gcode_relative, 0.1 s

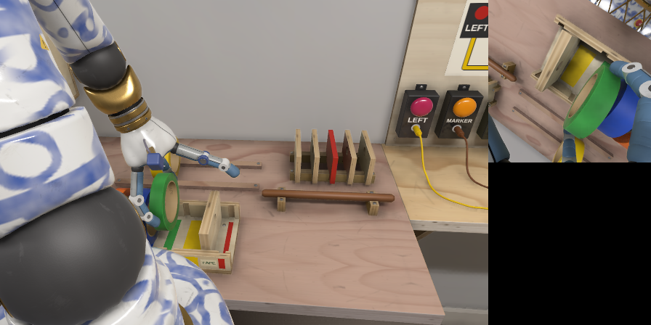R 354 19 121, 0 -33 -94, 0 94 -33, 142, tips 0 -112 126, 56 31 146, -57 32 146. Base. Camera -113 -163 527, 81 11 -58, 11 -99 -4

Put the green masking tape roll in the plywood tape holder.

G91 G1 X-1.1 Y-0.2 Z-6.6 A0.6 B-0.3 C-0.5 S129.6
